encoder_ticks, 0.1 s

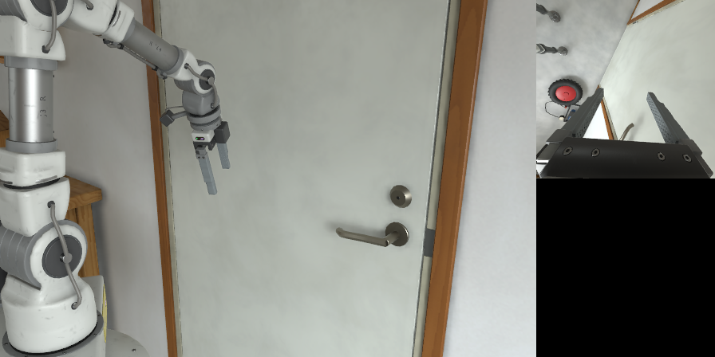R joints -40 1 -1 119 8 40 66, 345 291 1229, 22 29 -93, 49 79 36, 80. Torso joints 421. Camera 159 -761 1575, 26 91 -31, 96 -27 0
1594,2056,2038,3403,2139,2502,2796,80,421

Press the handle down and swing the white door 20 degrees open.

1645,2095,2003,3405,2203,2424,2732,80,421
